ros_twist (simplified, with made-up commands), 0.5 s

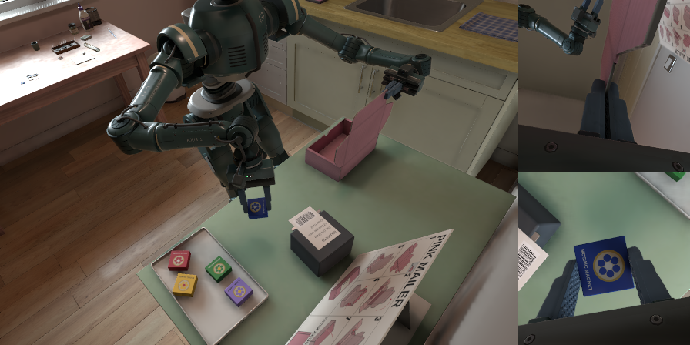R 505 -358 125, 24 -11 -97, -67 -74 -8, 48. L 553 138 233, 0 -100 -1, 100 0 -2, 2. Base. Camera 915 -695 783, -53 46 -71, 70 71 -7

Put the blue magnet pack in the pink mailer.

right_twist: {linear: {x: -0.053, y: 0.228, z: 0.001}, angular: {x: 0.11, y: -0.08, z: 0.46}}
right_gripper: {position: 0.046}
left_twist: {linear: {x: 0.000, y: 0.000, z: 0.000}, angular: {x: 0.00, y: 0.00, z: 0.00}}
left_gripper: {position: 0.000}
cmd_vel: {linear: {x: 0.000, y: 0.000}, angular: {z: 0.000}}
